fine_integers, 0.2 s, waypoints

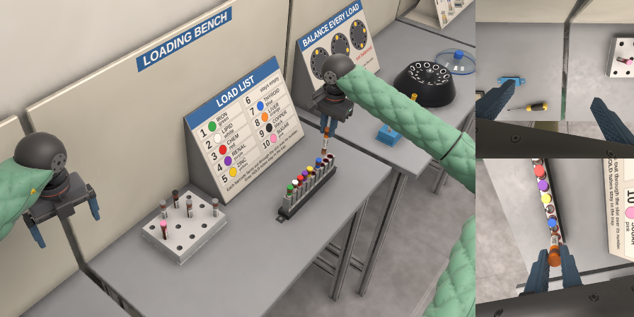R 711 -658 220, 0 0 -100, 98 21 0, 17. L 733 100 329, 0 0 -100, 0 -100 0, 110. Camera 20 192 1142, 57 -43 -70, -60 -80 0
71073,-65791,21971,19686,24479,-26,1651,73266,10019,32863,-31395,-4,17,11000

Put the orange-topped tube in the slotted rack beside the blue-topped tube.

71108,-65848,20364,19697,24482,-28,751,73274,10015,32863,-31399,-3,8,11000
